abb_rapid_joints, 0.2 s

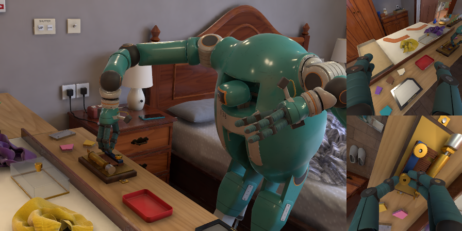R joints 74 65 -63 101 -99 84 -157, 487 -249 64, 1 1 -100, 87 48 1, 17, tips 0 -19 145, 12 15 147, -12 15 147. L joints 12 58 34 133 -97 66 -102, 445 309 307, 76 -50 -41, -61 -78 -17, 126, tips 0 75 145, 12 -74 147, -12 -74 147. Torso joints 455. Base. Camera 1176 919 630, -61 -73 -31, -78 62 7
T_ROB_R: MoveAbsJ [74.3,64.8,-62.9,100.6,-98.6,83.5,-157.4], vmax, fine, tool0;
T_ROB_R: g_MoveTo 16.8;
T_ROB_R: Set_thumb [0.0,-18.5,145.2];
T_ROB_R: Set_index [11.5,15.5,146.8];
T_ROB_R: Set_middle [-11.5,15.3,146.5];
T_ROB_L: MoveAbsJ [11.6,57.6,34.2,133.5,-97.3,66.4,-101.8], vmax, fine, tool0;
T_ROB_L: g_MoveTo 126.1;
T_ROB_L: Set_thumb [0.0,75.1,145.4];
T_ROB_L: Set_index [11.5,-74.1,146.5];
T_ROB_L: Set_middle [-11.5,-74.1,146.5];
Set_torso [454.6];
Set_base [0.0,0.0,0.0];

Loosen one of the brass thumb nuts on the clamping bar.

T_ROB_R: MoveAbsJ [74.5,64.8,-63.1,100.5,-98.4,83.4,-164.4], vmax, fine, tool0;
T_ROB_R: g_MoveTo 20.9;
T_ROB_R: Set_thumb [0.0,-20.9,144.7];
T_ROB_R: Set_index [11.5,19.0,146.2];
T_ROB_R: Set_middle [-11.5,18.8,146.0];
